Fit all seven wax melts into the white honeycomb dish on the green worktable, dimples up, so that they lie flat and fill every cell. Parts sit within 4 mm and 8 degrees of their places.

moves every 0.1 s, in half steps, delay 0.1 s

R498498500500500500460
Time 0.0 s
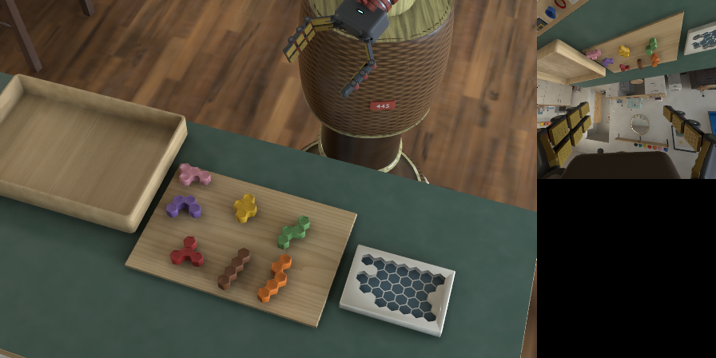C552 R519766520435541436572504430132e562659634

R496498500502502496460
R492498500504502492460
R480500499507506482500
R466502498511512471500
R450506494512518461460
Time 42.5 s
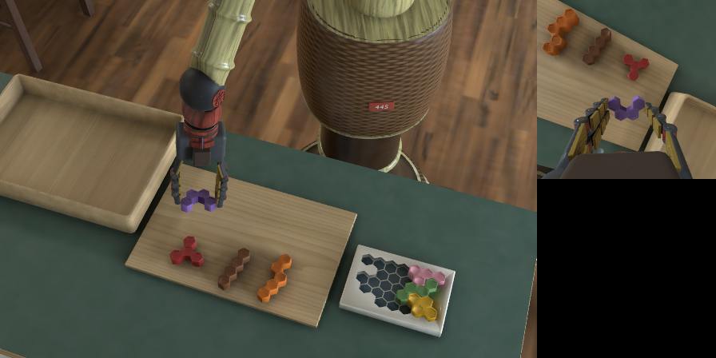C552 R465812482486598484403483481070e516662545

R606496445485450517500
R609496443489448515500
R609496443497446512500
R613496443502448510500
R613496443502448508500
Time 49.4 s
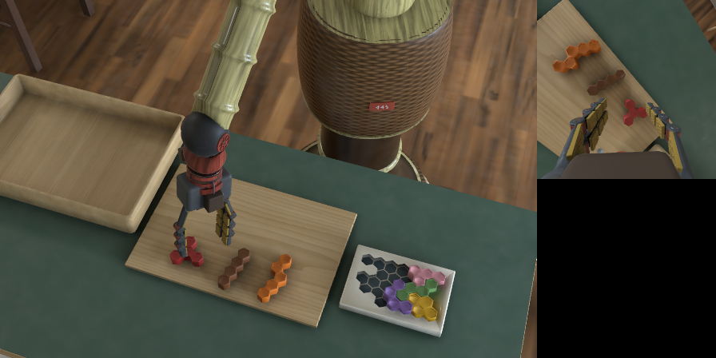C552 R461816459493599488413488453077e511676532

R472514511514512491500
R488508507508506496500
R498504504
hold
hold
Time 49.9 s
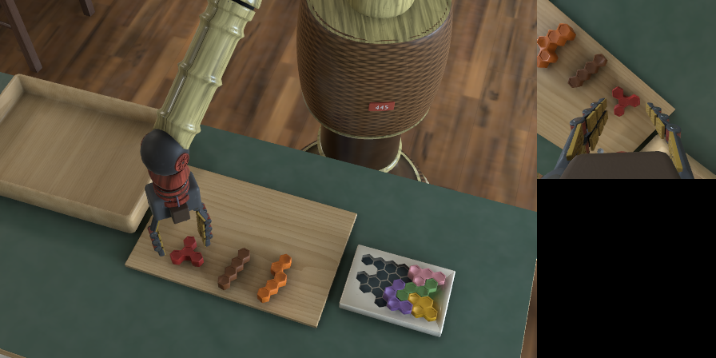C552 R452820462500600500407500463077e504686529

Re493506486
hold
hold
hold
hold
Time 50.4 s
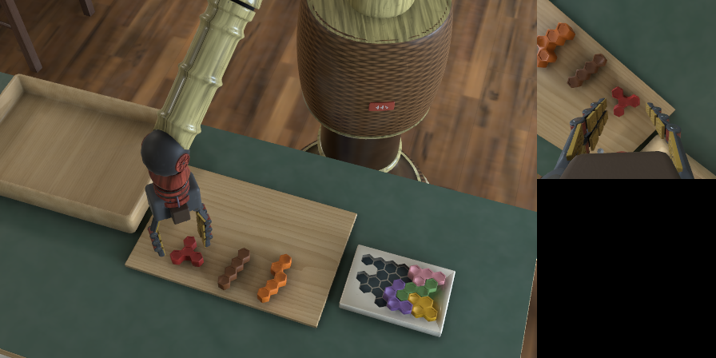C552 R452820462500600500407500463077e504686529

R504494502
R506494502
hold
hold
R502498504
R500506502500498500500
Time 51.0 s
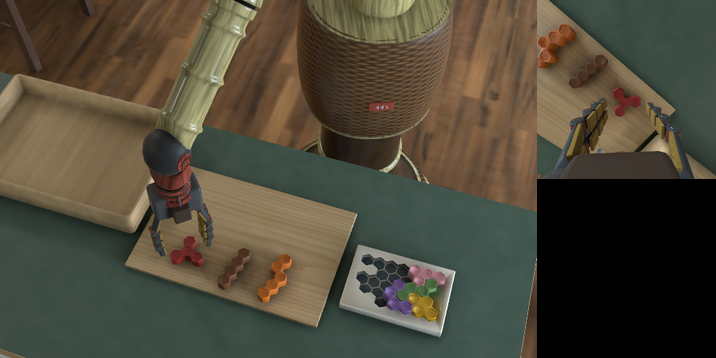C552 R453820462500600500407500463077e504686529

R498514500
R500518500500498500500
R500518502500498500494
R502512502
R502506502
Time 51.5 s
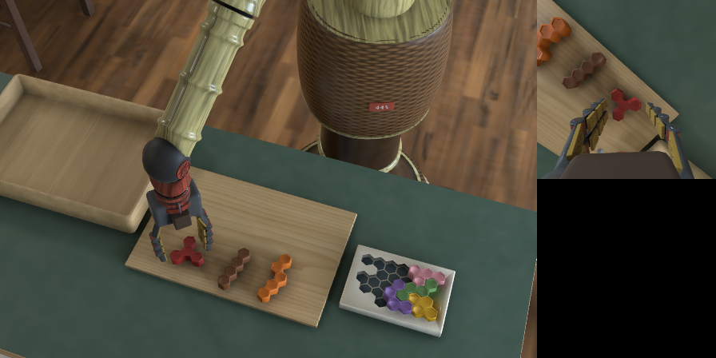C552 R452825462500600500408500461077e503689528

hold
hold
hold
R502496502500500500479
hold
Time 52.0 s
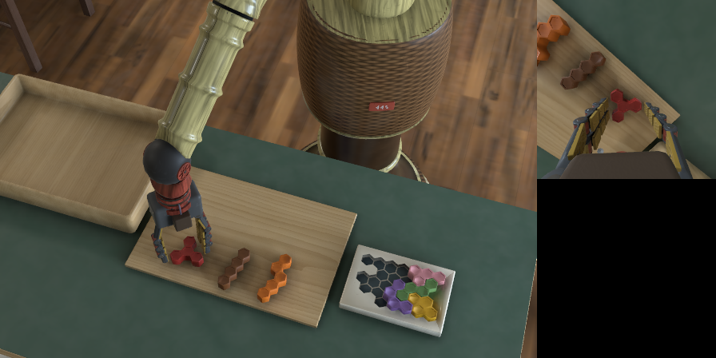C552 R452826462500600500408500461070e503690527

hold
hold
hold
hold
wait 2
R502490502
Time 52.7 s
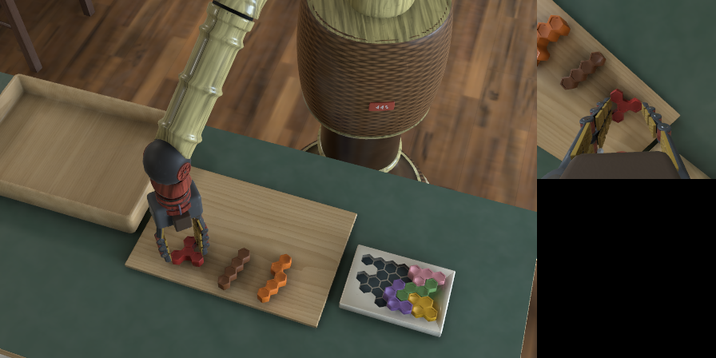C552 R452826461500600500408500461058e503690527

R502482502
R502468502
R504460502498500500500
R514456499494496504500
R528456497488488509500
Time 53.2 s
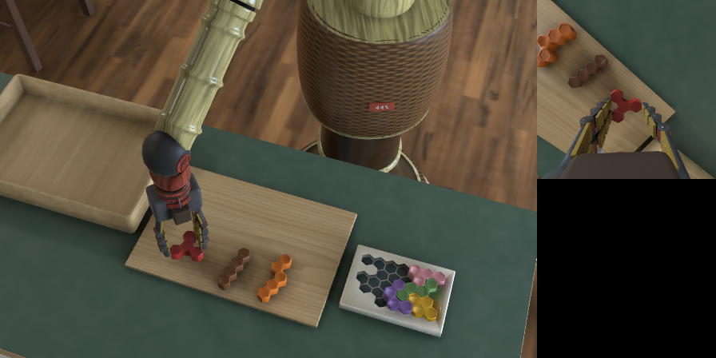C552 R453820461499600499408499461058e504686529

R553458488483478515500
R577464480479470519500
R601476473479460519500
R615488471481454519500
R621496468483452517500
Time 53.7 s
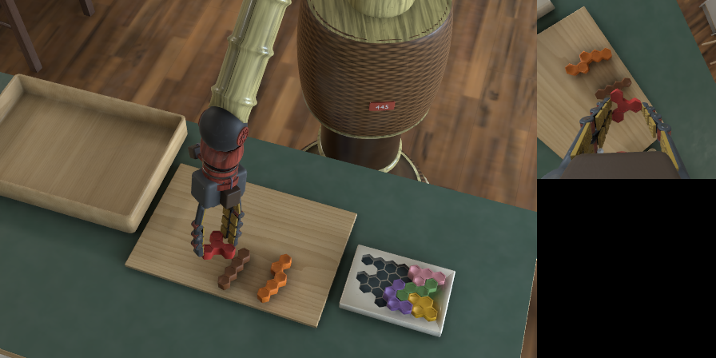C552 R476812455486596477427474436058e522668534

R625496468487450515500
R627496468495448512500
R629498468502448510500
R631502466508450508500
R631506468514450503500
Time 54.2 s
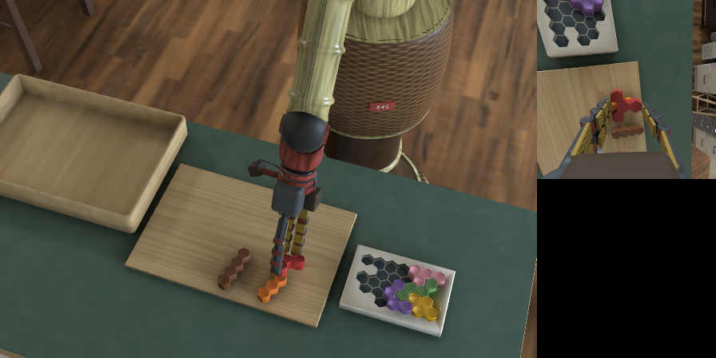C552 R510812445488594468468466412058e539665531

R629508470520450501500
R625510470524450501500
R613510473528454499500
R597512477530460497500
R571510485526472497500
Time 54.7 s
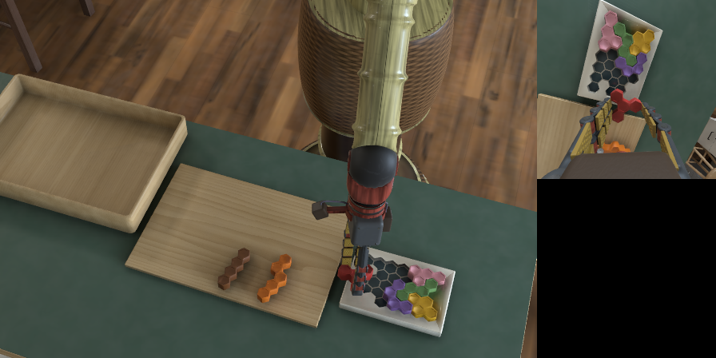C552 R539815438497599486507486401058e550670523

R548508492522482497500
R522504499514490497500
R508502502506496498500
R500500502
R498498502500500500500
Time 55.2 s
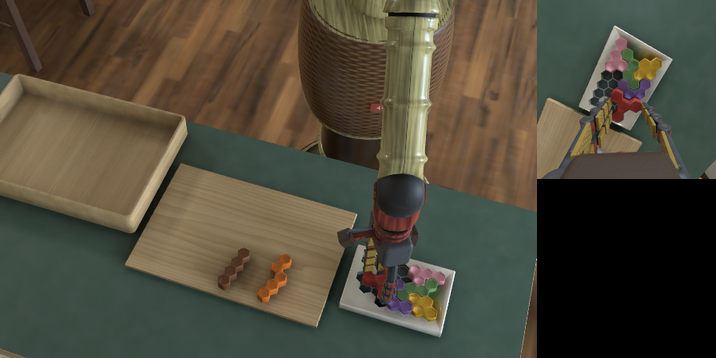C552 R548818436499600500519500402058e555678516

hold
hold
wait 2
R498496502
R496498502
hold
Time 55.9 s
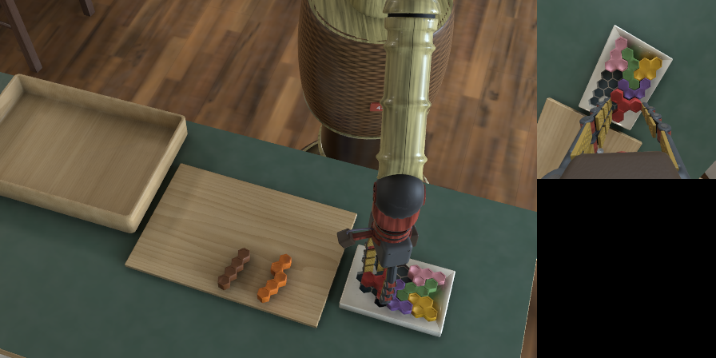C552 R548818436499600500519500402058e555678516

hold
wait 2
R500500502
R500506500
R500508500
R498508500
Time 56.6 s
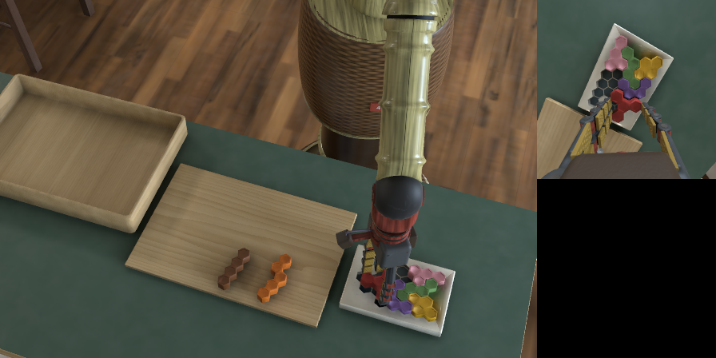C552 R548819436499600500519500402058e555679515

R498508502
R500508504
R500506502
R500508502
R500508502
